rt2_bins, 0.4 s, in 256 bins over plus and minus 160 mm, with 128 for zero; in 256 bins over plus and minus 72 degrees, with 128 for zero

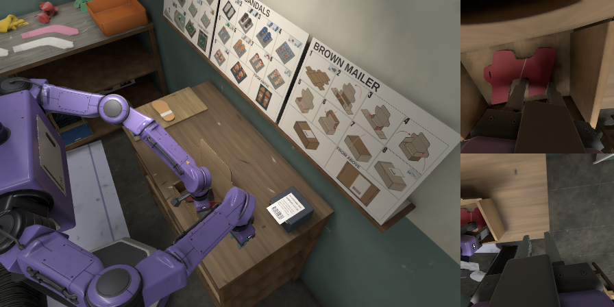R 538 -343 992, 0 0 -100, 23 -97 0, 29. L 494 -127 839, 0 0 -100, -14 -99 0, 45. Base. Camera 375 -688 1884, 24 57 -78, 92 -40 -1

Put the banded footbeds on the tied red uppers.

0 128 128 128 128 128 128 177 127 132 177 128 128 127 134 128 128 128
